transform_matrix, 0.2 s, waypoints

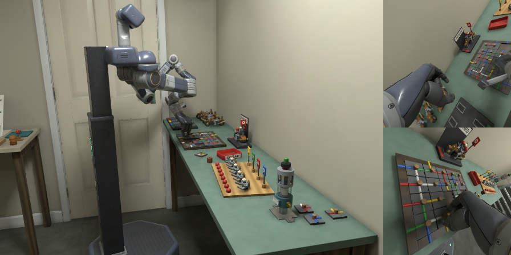R 395 117 33, -11 -1 -99, 54 -84 -5, 3, tips 15 34 125, 16 58 127, 6 45 65, -10 43 57, -21 41 52. L 504 290 273, 1 0 -100, -76 65 0, 19, tips 15 -23 125, 15 -71 126, 6 -43 74, -10 -40 66, -22 -39 59. Base. Camera -291 -1614 566, 37 89 -25, 92 -39 -2
right matrix: 0.836 0.538 -0.106 0.395 0.540 -0.842 -0.014 0.117 -0.097 -0.046 -0.994 0.033; gripper: 0.003; thumb: 0.015 0.034 0.125; index: 0.016 0.058 0.127; middle: 0.006 0.045 0.065; ring: -0.010 0.043 0.057; little: -0.021 0.041 0.052
left matrix: -0.647 -0.762 0.006 0.504 -0.762 0.647 0.003 0.290 -0.006 -0.003 -1.000 0.273; gripper: 0.019; thumb: 0.015 -0.023 0.125; index: 0.015 -0.071 0.126; middle: 0.006 -0.043 0.074; ring: -0.010 -0.040 0.066; little: -0.022 -0.039 0.059
base: 0.000 0.000 0.000

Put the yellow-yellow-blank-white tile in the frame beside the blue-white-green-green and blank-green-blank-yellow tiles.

right matrix: 0.834 0.536 -0.131 0.395 0.543 -0.839 0.025 0.117 -0.097 -0.092 -0.991 0.031; gripper: 0.000; thumb: 0.017 0.042 0.122; index: 0.017 0.048 0.124
left middle: 0.006 -0.044 0.073; little: -0.021 -0.039 0.059
